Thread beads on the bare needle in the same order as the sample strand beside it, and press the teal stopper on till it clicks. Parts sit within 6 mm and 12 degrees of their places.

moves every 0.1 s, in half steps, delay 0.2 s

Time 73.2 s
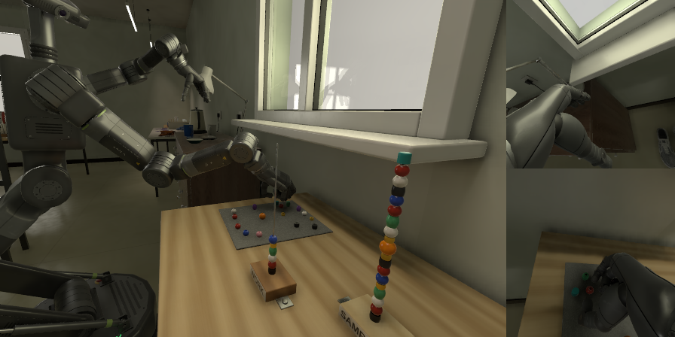C514 R522572424503595531599500489018t517524607i517569608m506544574r490540566l479539559e424550430 L438490504500600500426500433096t515512623i521394624m504394625r487393622l472396602e358460534

hold
R510518491t501505500i501495500
R519534487
R515536488i500495500
R505524497t500502500i500495500
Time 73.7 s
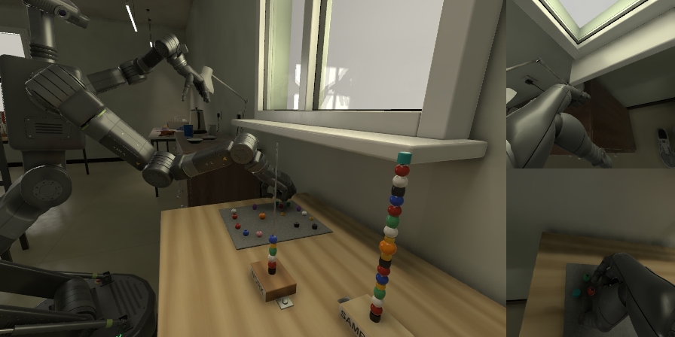C514 R522574424503595531599500489016t517525607i517568608m506544574r490540566l479539559e424550430 L438490504500600500426500433096t515512623i521394624m504394625r487393622l472396602e358460534

R498512501i500495500
R496504501t500502500i501494500
Rt500503500i501494500
Rt500504499i501494499
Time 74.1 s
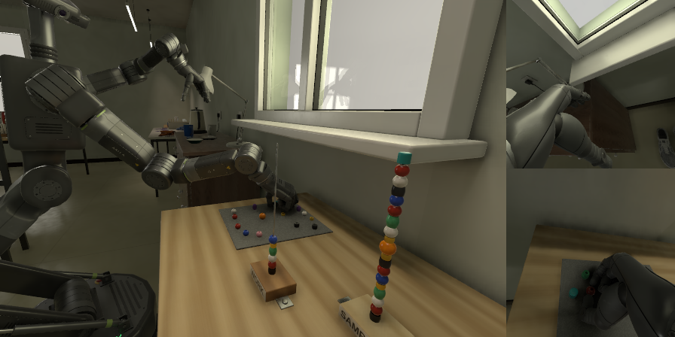C514 R525580423503595531599500489008t518529607i518562608m506543574r490540566l479539559e425550427 L438490504500600500426500433096t515512623i521394624m504394625r487393622l472396602e358460534

Rt500501499i500499499
Rt500502498i500497498m500500499r500501499l500500499
Rm500500497r500500497l500500497
Rt500503499i500496498
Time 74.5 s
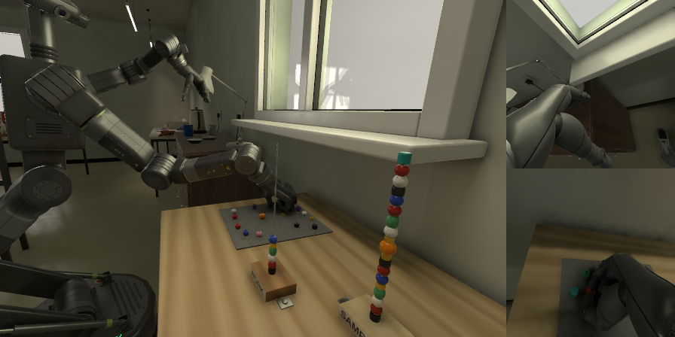C514 R525580423503595531599500489004t517531607i519558609m506543574r490540566l479539559e425550427 L438490504500600500426500433096t515512623i521394624m504394625r487393622l472396602e358460534

Ri501496498m500500497r500500497
R498496501m500500497r500500497l501501498
R498486499m500500497l501501498
R497472495e510490506
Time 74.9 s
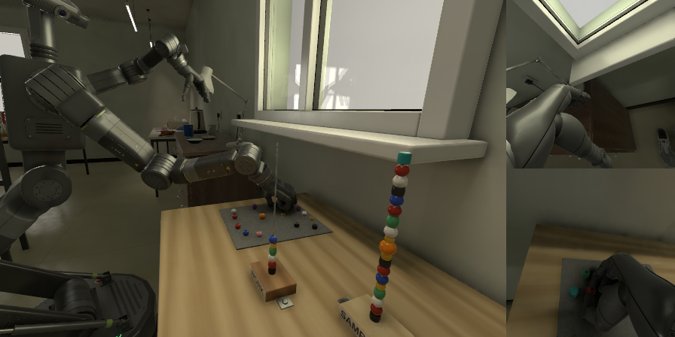C514 R525580423503595531599500489003t517533606i518558608m506544571r490540563l478539556e425550427 L438490504500600500426500433096t515512623i521394624m504394625r487393622l472396602e358460534

R497448482m500500497r500501499l500500499
R493430467
R491418442500498500500
R487422427500494500500r499501499l500500499
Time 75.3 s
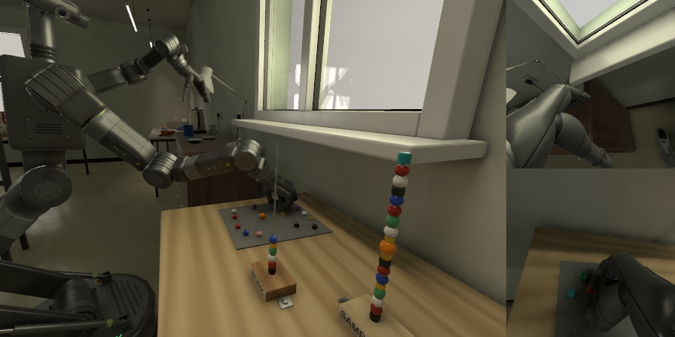C514 R525575421503595531599500489003t517533607i519558608m506544568r490540560l479540554e426549428 L438490504500600500426500433096t515512623i521394624m504394625r487393622l472396602e358460534

R487426412500494500500
R484430411500492500500
R486432409500492500500
R486432410500490500500
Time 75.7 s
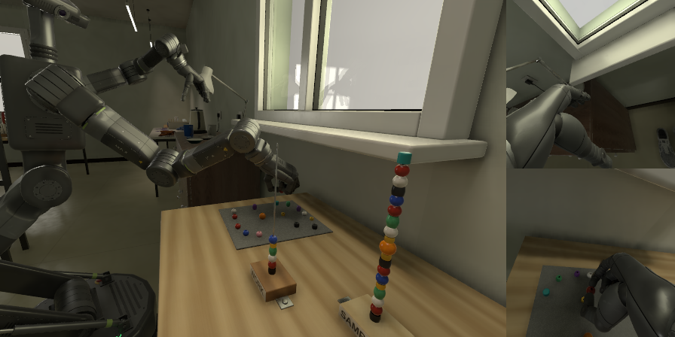C514 R523560407503595531600500492003t517533607i519558608m506544566r490541559l478540553e432546422 L438490504500600500426500433096t515512623i521394624m504394625r487393622l472396602e358460534

R489430412500490500500
R488426410500490500500e543452435
R491428411501490502500e540446433
R491426413500490500500e535442431
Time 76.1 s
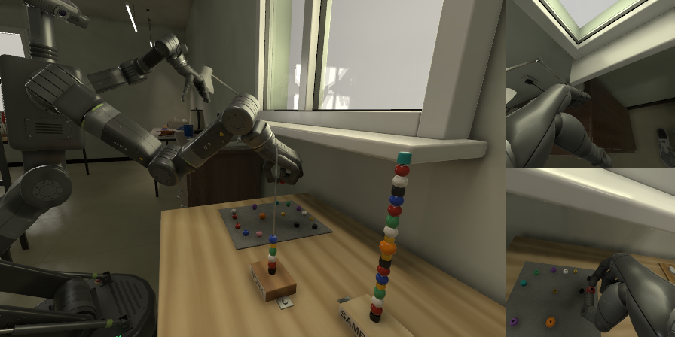C514 R520547389501595531600500498003t517533607i519558608m506544566r490541559l478540553e440540409 L438490504500600500426500433096t515512623i521394624m504394625r487393622l472396602e357460534

R487428414500490500500
R485426413500492500500
R481426414500492500500
R478428417500494500500
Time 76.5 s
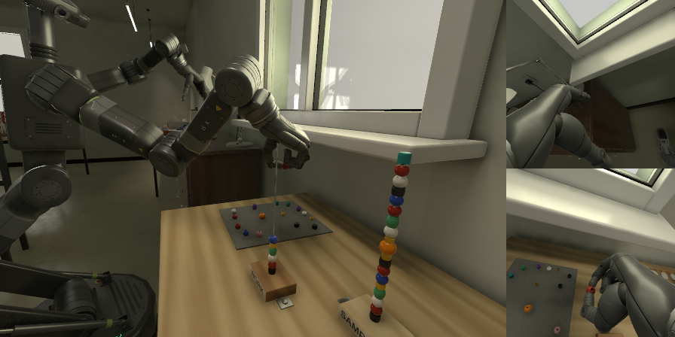C514 R519532371498595531600500506003t517533607i519558608m506544566r490541559l478540553e448528395 L438490504500600500426500433096t515512623i521394624m504394625r487393622l472396602e357460535

R473428416499496498500
R471432417
R472448427
R476470442500500500500
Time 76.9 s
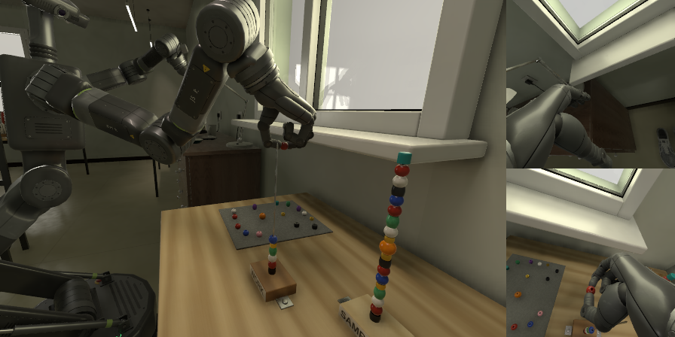C514 R515518353497595531600500510003t517533607i519558608m506544566r490541559l478540553e450516380 L438490504500600500426500433096t515512623i521394624m504394625r487393622l472396602e357460535

R484492465
R491506484
R495508495
hold
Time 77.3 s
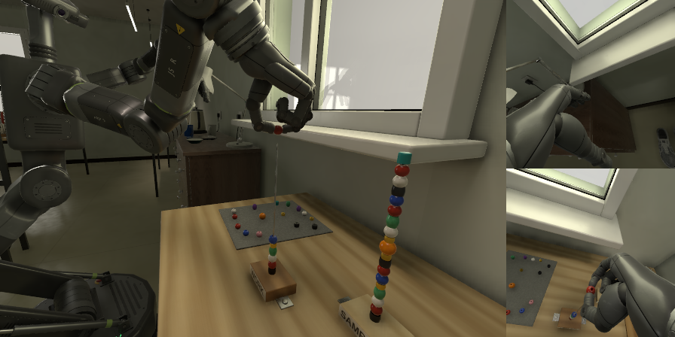C514 R510511340497595531599500510003t517533607i519558608m506544566r490541559l478540553e449509370 L438490504500600500426500433096t515512623i521394624m504394625r487393622l472396602e357460535

hold
hold
R498500501
R500504500
R500506500
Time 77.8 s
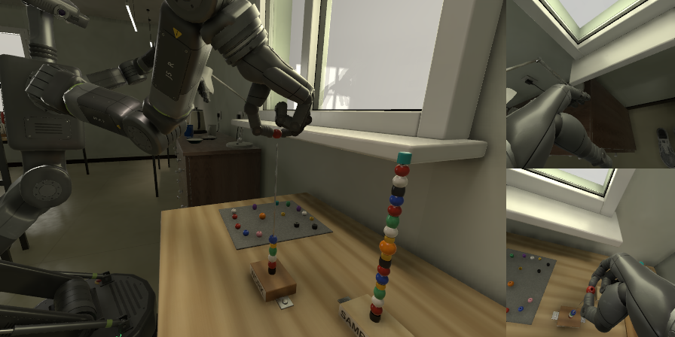C514 R510513340497595531599500510003t517533607i519558608m506544566r490541559l478540553e448510370 L438490504500600500426500433096t515512623i521394624m504394625r487393622l472396602e357460535

R498508501
R496508501
R496506501
R498504501
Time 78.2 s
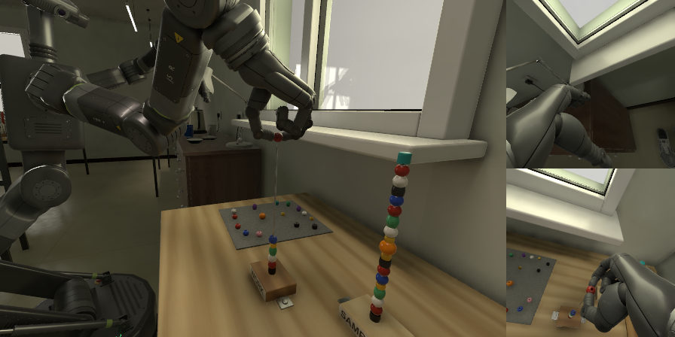C514 R510514340497595531599500510003t517533607i519558608m506544566r490541559l478540553e448510370 L438490504500600500426500433096t515512623i521394624m504394625r487393622l472396602e357460535

hold
hold
hold
R496518499
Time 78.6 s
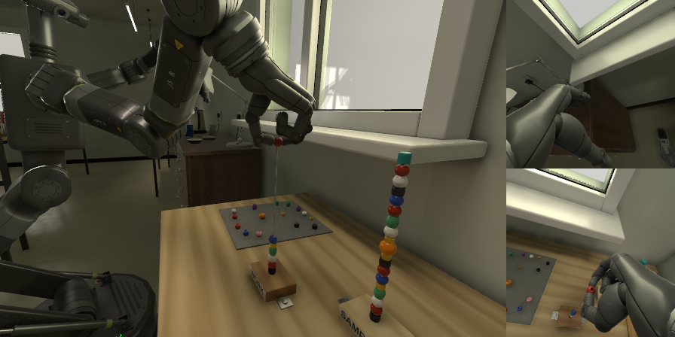C514 R511516340497595531599500510003t517533607i519558608m506544566r490541559l478540553e448511370 L438490504500600500426500433096t515512623i521394624m504394625r487393622l472396602e357460535

R496544499
R496570501502500501500
R498582501
R498588501502500499500
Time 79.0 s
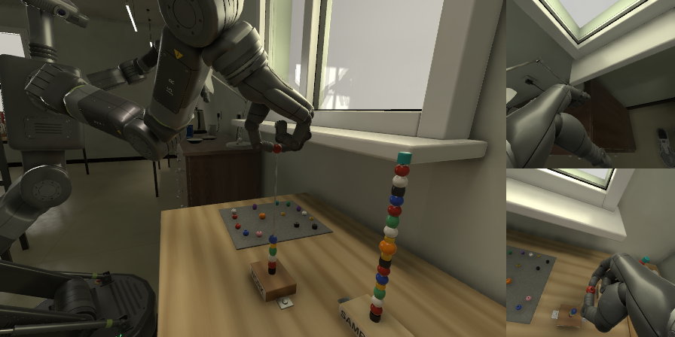C514 R510520340497595531599500510003t517533607i519558608m506544566r490541559l478540553e448514371 L438490504500600500426500433096t515512623i521394624m504394625r487393622l472396602e357460535

R498590501
R496590501
R496586501
R498572501e490526509
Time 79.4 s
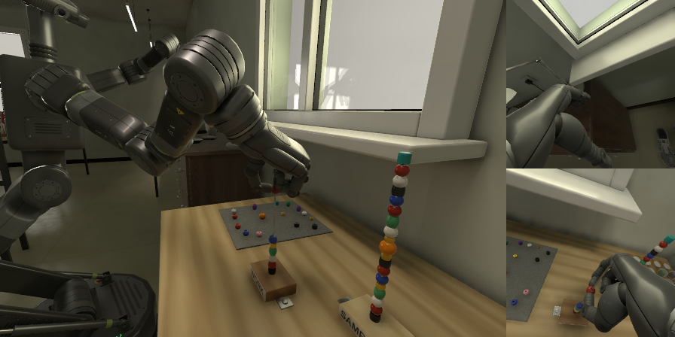C514 R510539340497594533599500510003t517533607i519558608m506544566r490541559l478540553e445524374 L438490504500600500426500433096t515512623i521394624m504394625r487393622l472396602e357460535

R498550501
R498526501
hold
hold
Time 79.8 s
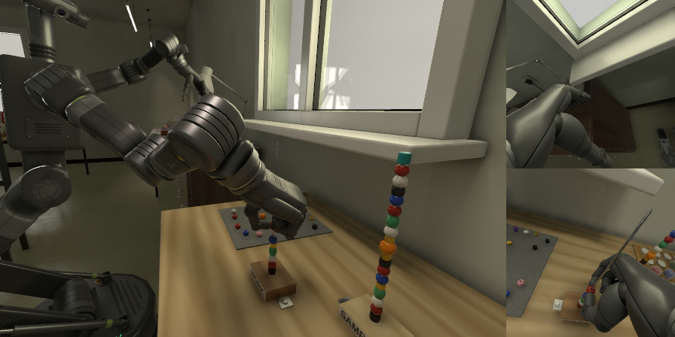C514 R510554340497594533599500510003t517533607i519558608m506544566r490541559l478540553e443530377 L438490504500600500426500433096t515512623i521394624m504394625r487393622l472396602e357460535

hold
Rt500501499i500498499
R497496495t499500500i500499500
R489494476t500499500i500501500
R476494459t500498500i500501500
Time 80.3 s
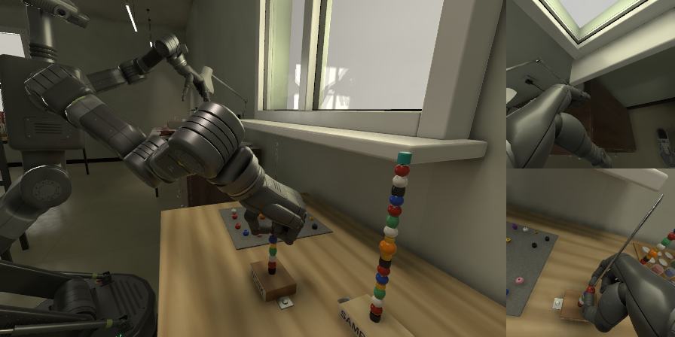C514 R510555339497595532599500510003t517533607i519558608m506544566r490541559l478540553e443530377 L438490504500600500426500433096t515512623i521394624m504394625r487393622l472396602e357460535

R442500460500498500500t500497500i500502499
R408508481t500494500i499507499m500500502r500500502l500500502
R399516519500498500500t500493500i499509499m500500505r500499504l501498503
R412520557498496501500t500496500m500500506r500499505l501498503
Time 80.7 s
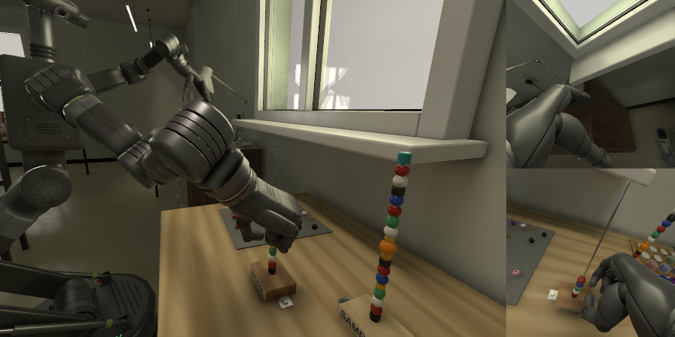C514 R505555333497594533599500511006t517531607i518560608m506544566r490541559l478540553e441530373 L438490504500600500426500433096t515512623i521394624m504394625r487393622l472396602e357460535

R450522590498494501500m500500505r500499504l501499503e485552583
R485520607501494502500m500500503
R517518616501494502500r500500502l500500502
R534516611501494502500m500500501
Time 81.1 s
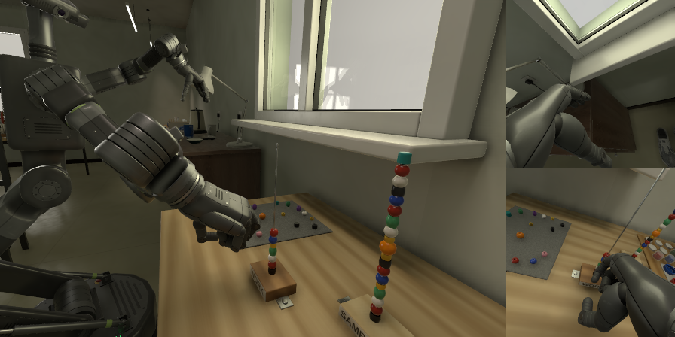C514 R489559342497595531599499512016t517525607i517568607m506543572r490540564l479539557e436543384 L438490504500600500426500433096t515512623i521394624m504394625r487393622l472396602e357460535

R553514604500492500500l500500501
R565512594
R577512587500494500500e514484546
R583512579e520476536
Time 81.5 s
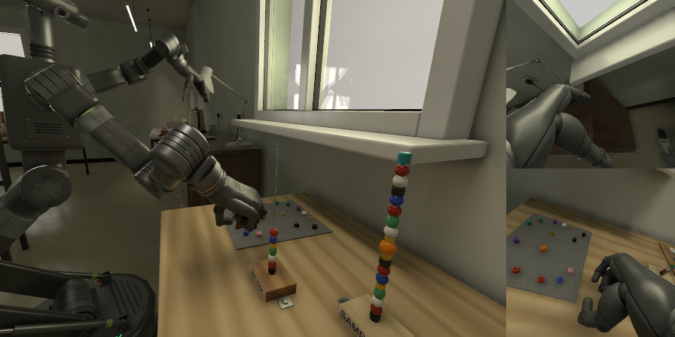C514 R495563364494595531599500517016t517525607i517569607m506543574r490540566l478539559e435547401 L438490504500600500426500433096t515512623i521394624m504394625r487393622l472396602e358460534

R590512573499496498500e523472523
R588514567e522470513
R580516559e522470506
R565516549
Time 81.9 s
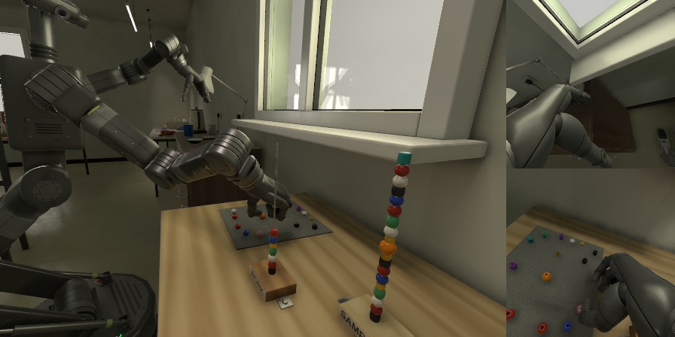C514 R513567381493595531598501520016t517525607i517569607m506543574r490540566l478539559e439542408 L438490504500600500426500433096t515512623i521394624m504394625r487393622l472396602e358460534

R544518532
R526518518
R510510508
hold
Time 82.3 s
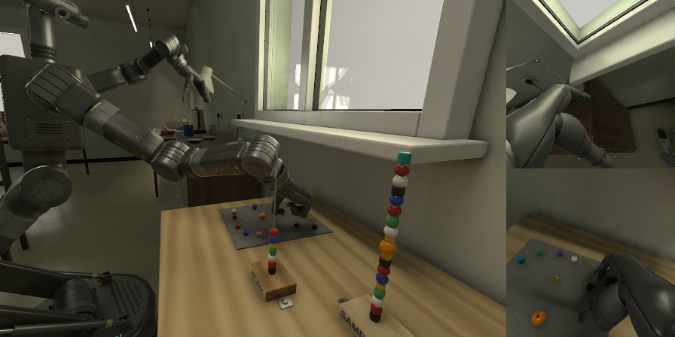C514 R527571392493595530598501521016t517525607i517569607m506543574r490540566l478539559e442537409 L438490504500600500426500433096t515512623i521394624m504394625r487393622l472396602e357460534

hold
hold
R512516497t500503500i500498500
R522534496t500505500i500495500
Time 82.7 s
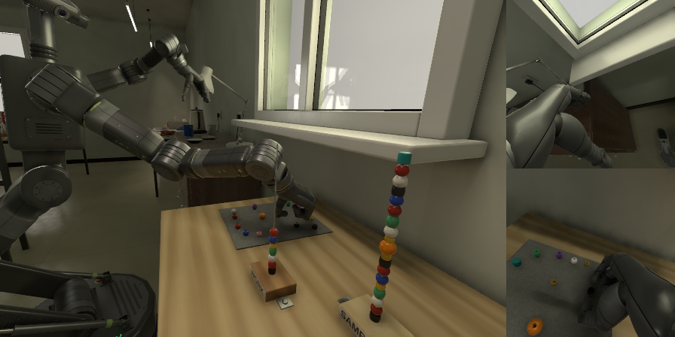C514 R528573393493595530598500521016t517525607i517569607m506543574r490540566l478539559e443537409 L438490504500600500426500433096t515512623i521394624m504394625r487393622l472396602e357460535

R518536497
R506524498t500503500i500495500
R498510499i500495500
R496502499t500501500i500495500
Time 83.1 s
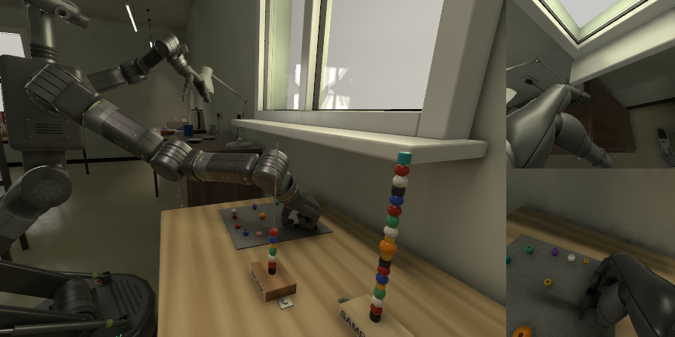C514 R532579392493595531598500521010t517529607i518565608m506543574r490540566l478539559e444536405 L438490504500600500426500433096t515512623i521394624m504394625r487393622l472396602e357460534

Rt500502500i500495500
R498498501t500503500i500495500
Rt500504500i501495500
Rt500500499i500499499
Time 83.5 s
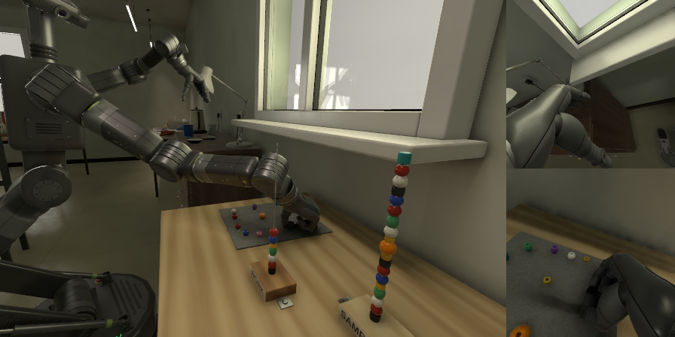C514 R532580392494595531598500521005t517531607i518559608m506543574r490540566l478539559e443536405 L438490504500600500426500433096t515512623i521394624m504394625r487393622l472396602e357460535

Rt501502498i501498498m500500498r500501498l501501498
Rm500500497r500500497
Rt500504499i500496499m500500497r500500497l501500497
R496494501m500500497r500500497l500500498
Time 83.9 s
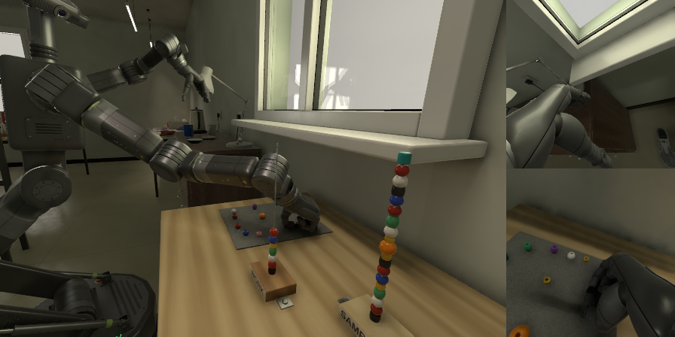C514 R532580392494595530598500521003t518532606i519558608m506543573r490541565l479539558e443536405 L438490504500600500426500433096t515512623i521394624m504394625r487393622l472396602e357460534

R496484501t499502499m500500497r500500497l500500498
R496470499t500502499i501496498m500500497l500501498
R493442489
R487418481m500501498r500501498l500501499
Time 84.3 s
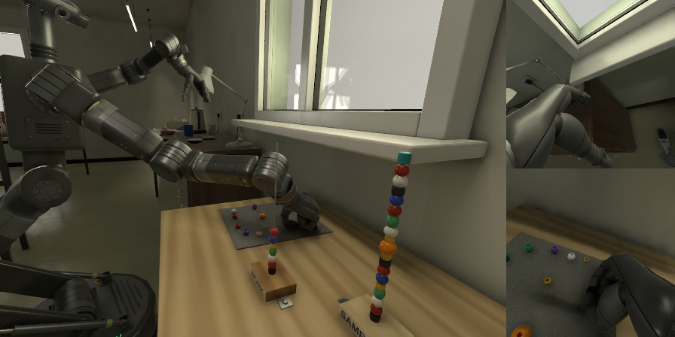C514 R532579392494595530598500520003t518533606i518558609m506543569r490540561l479539555e443536405 L438490504500600500426500433096t515512623i521394624m504394625r487393622l472396602e357460534

R477402467500502500500e515476500
R468400457e515474496
R465398445500504500500
R465402439500506500500
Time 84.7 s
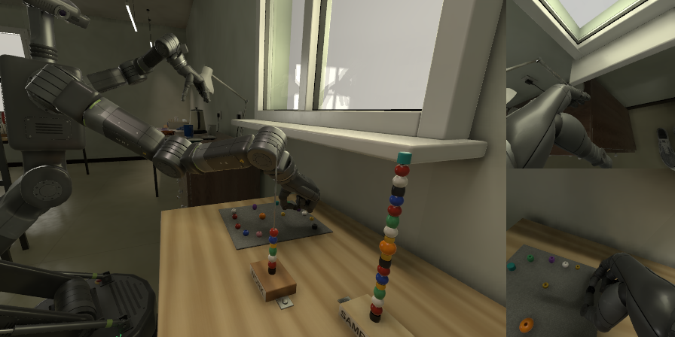C514 R529563387494595530598500520003t518533607i519558608m506544567r490541559l478541554e445534406 L438490504500600500426500433096t515512623i521394624m504394625r487393622l472396602e357460535

R468402434500506500500
R470406434501506502500
R473406429501506502500
R474410426500506500500
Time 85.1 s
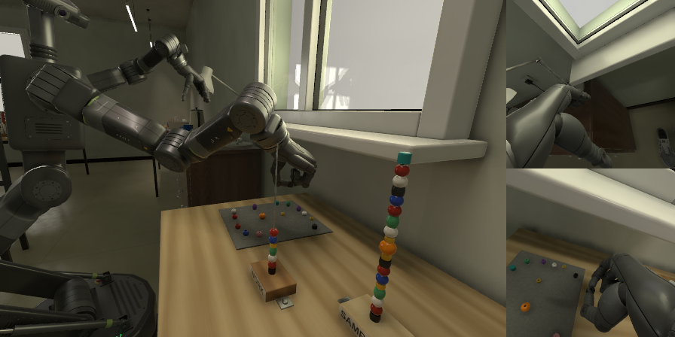C514 R522543374496595530599500516003t518533607i519558608m506544567r490541559l478541554e448528402 L438490504500600500426500433096t515512623i521394624m504394625r487393622l472396602e357460535

R473412424500504500500
R471414423500504500500
R468416418
R466424420502502499500
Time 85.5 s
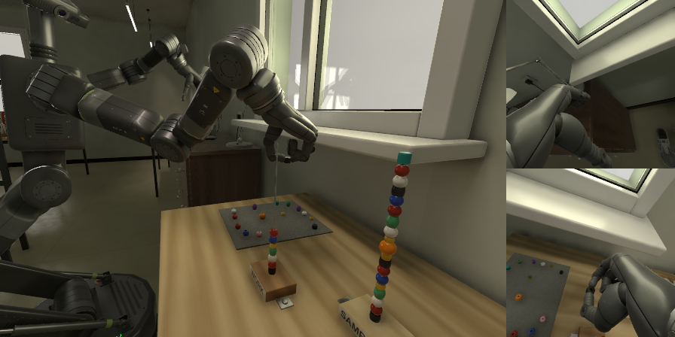C514 R518525359496595530599500512003t518533607i519558608m506544567r490541559l478541554e452519391 L438490504500600500426500433096t515512623i521394624m504394625r487393622l472396602e357460535

R468442428
R475464445
R482490465
R491506482
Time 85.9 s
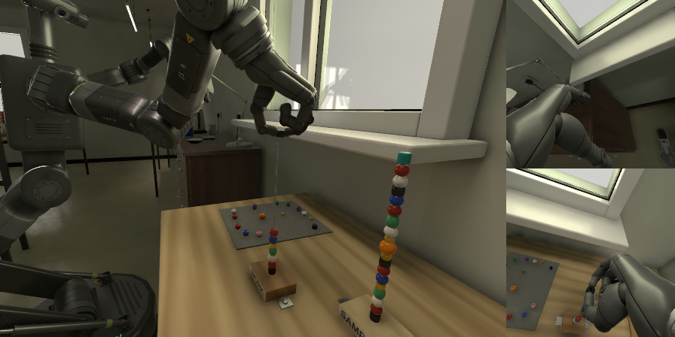C514 R512512344497595531599500511003t518533607i519558608m506544567r490541559l478541554e452507377 L438490504500600500426500433096t515512623i521394624m504394625r487393622l472396602e357460535

hold
hold
R496498501
hold
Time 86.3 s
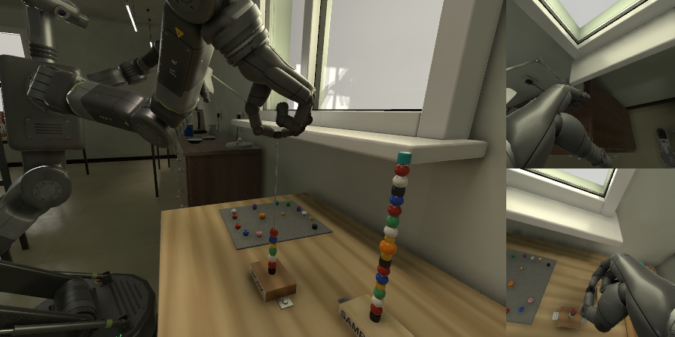C514 R510513340497595531599500511003t518533607i519558608m506544567r490541559l478541554e451506373 L438490504500600500426500433096t515512623i521394624m504394625r487393622l472396602e357460535

hold
R498500501
R498504499
R498508499
R498510499e501502504
R498508501
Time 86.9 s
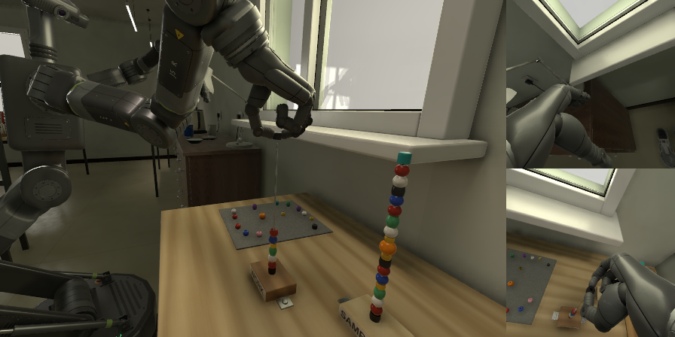C514 R510513340497595531599500511003t518533607i519558608m506544567r490541559l478541554e451507373 L438490504500600500426500433096t515512623i521394624m504394625r487393622l472396602e357460535

R496506501
hold
hold
hold
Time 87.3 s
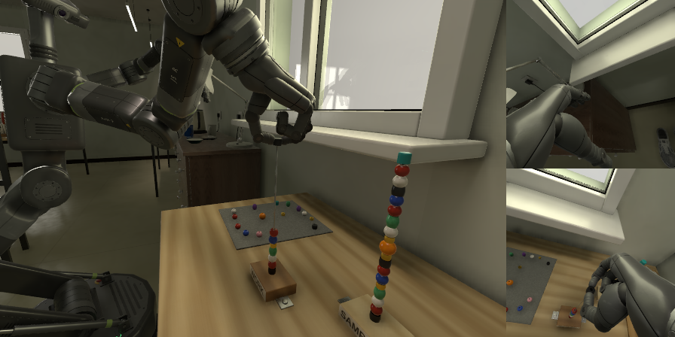C514 R510516340497595531599500511003t518533607i519558608m506544567r490541559l478541554e451507374 L438490504500600500426500433096t515512623i521394624m504394625r487393622l472396602e357460535

R498524501
R498554501
R498584501502500499500
R498600501
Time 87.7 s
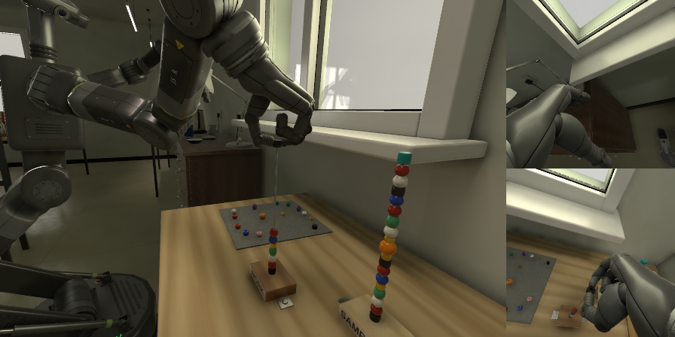C514 R510518339497595531599500511003t518533607i519558608m506544567r490541559l478541554e451509375 L438490504500600500426500433096t515512623i521394624m504394625r487393622l472396602e357460535

R498610501
R498606501500500500500
R498584501
R496560501
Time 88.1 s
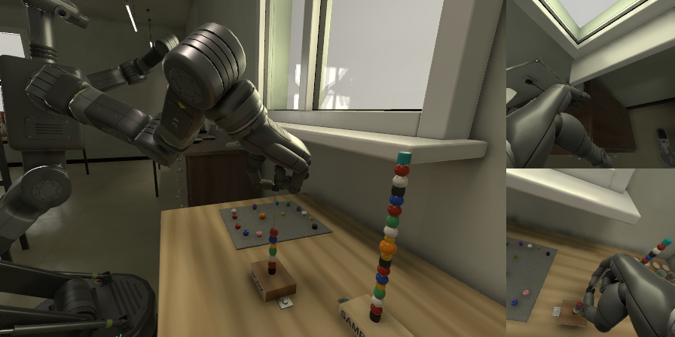C514 R511538340497595532599500511003t518533607i519558608m506544567r490541559l478541554e449519378 L438490504500600500426500433096t515512623i521394624m504394625r487393622l472396602e357460535

R496532501
hold
hold
R498496501
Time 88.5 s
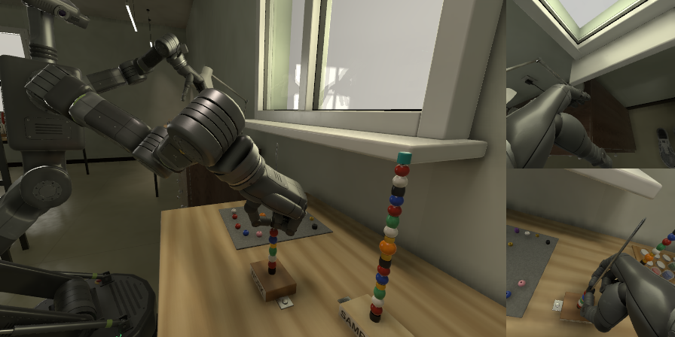C514 R510552340497594533599500511003t518533607i519558608m506544567r490541559l478541554e446526380 L438490504500600500426500433096t515512623i521394624m504394625r487393622l472396602e357460535

Rt500501500
R498496499i500499499
R496494493t500499500i500501500
R490494478i500502500
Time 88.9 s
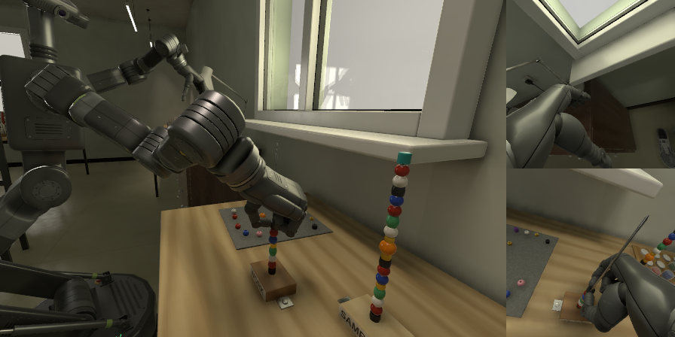C514 R510552340497595532599500511003t518533607i519558608m506544567r490541559l478541554e446526380 L438490504500600500426500433096t515512623i521394624m504394625r487393622l472396602e357460535

R477494461t500498500i500502500
R442502462t500497500i500503500e490506484
R409510479498500501500t499493500i499508500m500499503r500500502l500500502
R401518516496500501500i499507499m500499505r500499504l501498503
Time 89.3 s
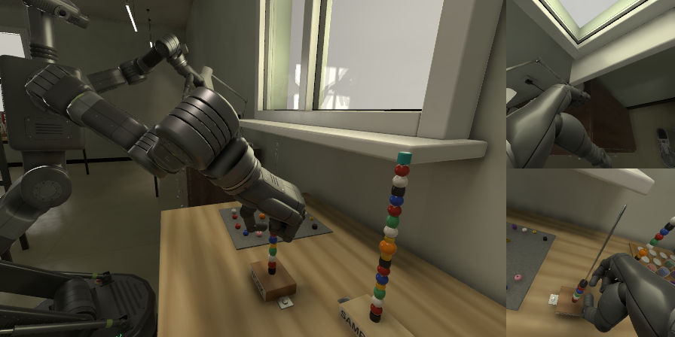C514 R508552334497595532599500511006t518531607i518560608m506544567r490541559l478541554e446525376 L438490504500600500426500433096t515512623i521394624m504394625r487393622l472396602e357460535

R415522552494500500500t500497499m500500505r500499504
R451524586494500500500m500500504r500499504l501499503
R487522605492498502500t500501500m500500503r500500502
R514520614492498502500r500500502
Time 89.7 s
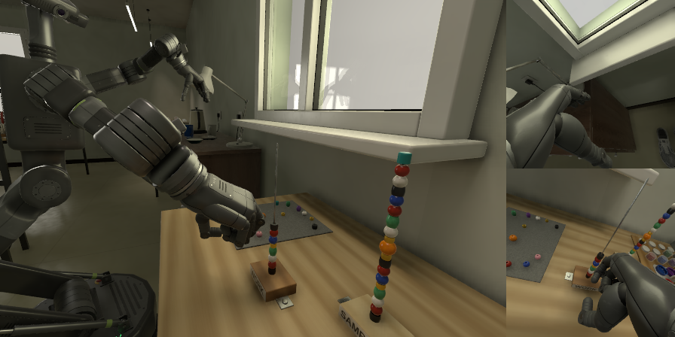C514 R490556338498596529600499510015t517525606i517567608m506544572r490540563l479539557e442534384 L438490504500600500426500433096t515512623i521394624m504394625r487393622l472396602e357460535

R528518611492500500500l500500501e485522599
R535516609491500498500r500500501l500500501e484514595
R539514608491500498500e482508588
R544514604491500498500e479506578
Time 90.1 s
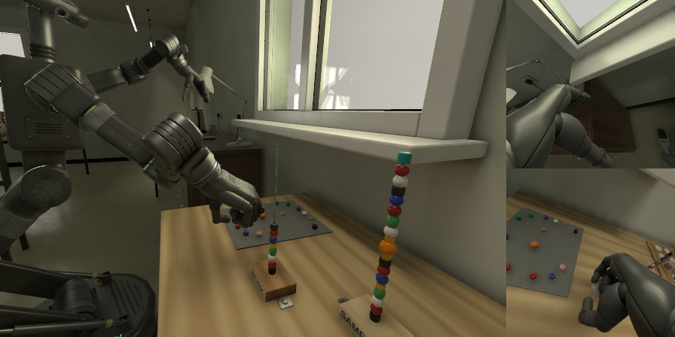C514 R493561361498597523600500510015t517526607i517568608m506543574r490540565l479539559e439542404 L438490504500600500426500433096t515512623i521394624m504394625r487393622l472396602e357460535

R548514603491500498500e479500570
R554514600494500500500e483496560
R555512597494500500500e487490553
R556514595e490488546
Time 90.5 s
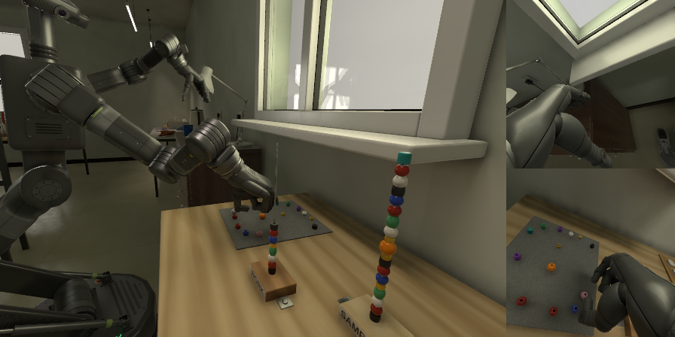C514 R503564382498599517599500510015t517526607i517568608m506543574r490540566l479539559e435543421 L438490504500600500426500433096t515512623i521394624m504394625r487393622l472396602e358460534

R556516595497500497500e492486539
R551518584498500499500
R541520570
R527520547
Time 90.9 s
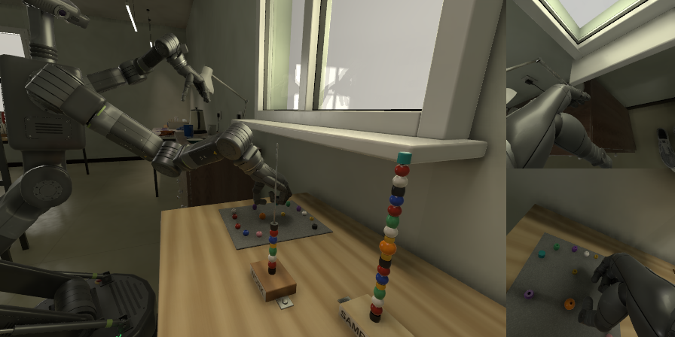C514 R515568401498599514599500510015t517526607i517568608m506543574r490540566l479539559e432541431 L438490504500600500426500433096t515512623i521394624m504394625r487393622l472396602e358460534

R515518527
R505510511
hold
hold
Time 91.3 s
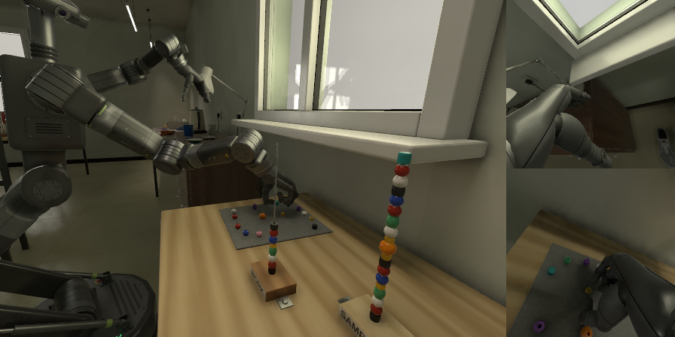C514 R521572410498599514599501510015t517526607i517568608m506543574r490540566l479539559e432540434 L438490504500600500426500433096t515512623i521394624m504394625r487393622l472396602e358460534

hold
R511516493t500505500i500495500
R522534488
R518538489i500495500
R505526497i500495500
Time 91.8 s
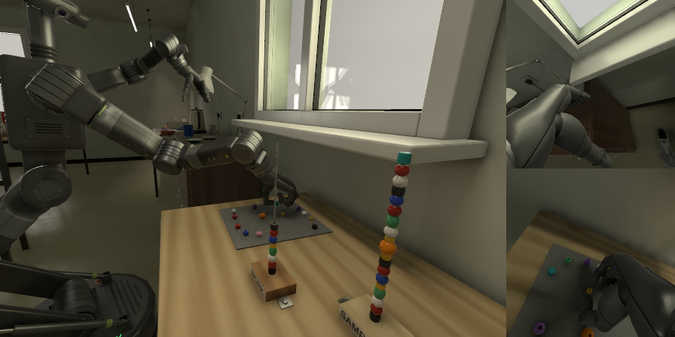C514 R522574410498599514599500510013t517527607i517567608m506543574r490540566l479539559e432540433 L438490504500600500426500433096t515512623i521394624m504394625r487393622l472396602e358460534

R498512501t500501500i500495500
Rt500502500i500495500
R498498501t500503500i500495500
Rt500504500i500495500
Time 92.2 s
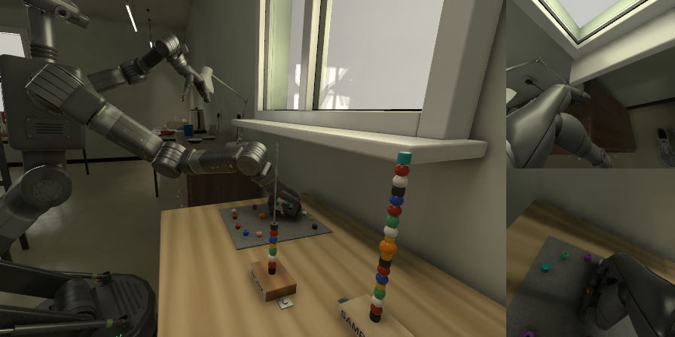C514 R525580409498599514599501510006t517531607i518560608m506543574r490540566l479539559e433541430 L438490504500600500426500433096t515512623i521394624m504394625r487393622l472396602e358460534

Rt500504500i500495500
Rt500500499i500498499
Rt501502498i501497498m500500497r500500498l500501498
Rr500500497l501500497
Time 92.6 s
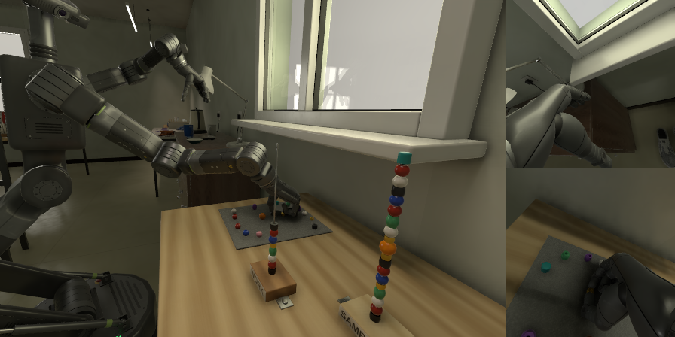C514 R525580409498599514599500510001t517534607i518556609m506543574r490540566l479539559e433541430 L438490504500600500426500433096t515512623i521394624m504394625r487393622l472396602e358460534

Rt501504498i501496498m500500497l501500497
Rm500500497r500500497l501500498
Rt500503499m500500497r500500497l500501498
Rm500500497
